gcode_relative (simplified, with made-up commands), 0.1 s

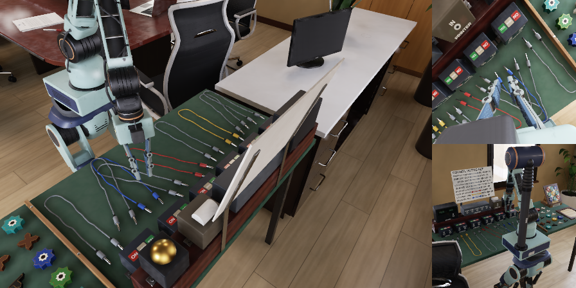R 490 -164 164, 13 -7 -99, -46 -89 0, 21. Base. Camera 1016 -535 833, -43 60 -67, 79 61 3

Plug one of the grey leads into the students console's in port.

G91 G1 X-0.9 Y-13.5 Z-17.0 A-0.3 B0.0 C-1.2 S21.5
